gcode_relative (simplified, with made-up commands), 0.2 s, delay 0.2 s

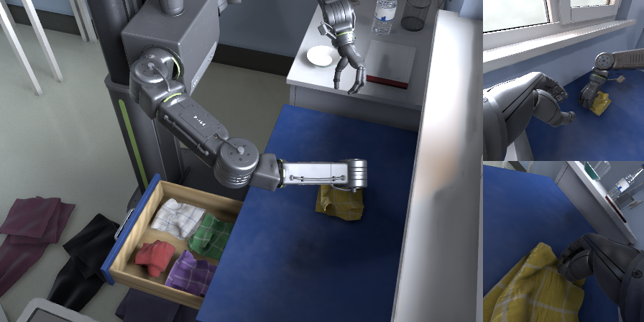R 581 -136 120, 0 1 -100, -14 99 1, 0, tips 14 38 101, 17 49 104, 4 49 104, -10 49 102, -23 50 92. L 531 27 334, -14 -56 -82, -95 31 -5, 29, tips 13 -19 104, 18 -60 105, 3 -60 105, -10 -61 102, -23 -62 91. Base. Camera 606 -992 1217, -23 60 -77, 95 32 -3

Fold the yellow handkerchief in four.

T1 G91 G1 X0.1 Y-1.4 Z0.0
T1 M100 (thumb) -0.1 0.2 -0.9
T1 M100 (middle) 0.0 -1.3 0.9
T1 M100 (little) -0.1 -0.9 0.0
